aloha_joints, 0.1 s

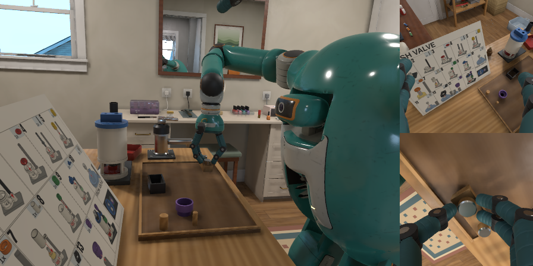R joints 86 83 -86 141 82 -72 107, 301 -240 47, 0 0 -100, 87 -49 0, 23, tips 0 -21 145, 12 20 147, -12 20 147. L joints 56 95 5 126 -78 69 -66, 425 231 425, 70 -45 -56, -57 -82 -4, 126, tips 0 75 145, 12 -74 147, -12 -74 147. Torso joints 468. Base. Camera 495 589 333, -19 -95 -23, -98 18 5
[0.973, 1.662, 0.081, 2.202, -1.357, 1.206, -1.158, 1.00, 0.000, 0.075, 0.145, 0.012, -0.074, 0.147, -0.012, -0.074, 0.147, 1.498, 1.452, -1.493, 2.461, 1.425, -1.260, 1.876, 0.19, 0.000, -0.021, 0.145, 0.012, 0.020, 0.147, -0.012, 0.020, 0.147, 0.468, 0.000, 0.000, 0.000]

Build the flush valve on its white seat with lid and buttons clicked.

[0.973, 1.661, 0.081, 2.202, -1.357, 1.206, -1.158, 1.00, 0.000, 0.075, 0.145, 0.012, -0.074, 0.147, -0.012, -0.074, 0.147, 1.498, 1.452, -1.493, 2.461, 1.425, -1.260, 1.876, 0.11, 0.000, -0.016, 0.145, 0.012, 0.015, 0.147, -0.012, 0.015, 0.147, 0.468, 0.000, 0.000, 0.000]
